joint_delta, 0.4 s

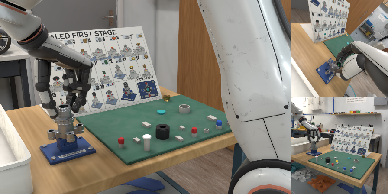R joints -19 16 96 -64 87 80, 622 52 125, 0 1 -100, 30 -95 -1, 37, tips 21 38 176, 34 95 178, 9 95 178, -14 58 84, -31 57 77. Torso joints 448. Base. Camera -97 340 406, 75 -57 -32, -61 -80 0

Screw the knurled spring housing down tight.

R557370663627123259492t500504500i500496500m500496500r500500510l501499509 B500500500
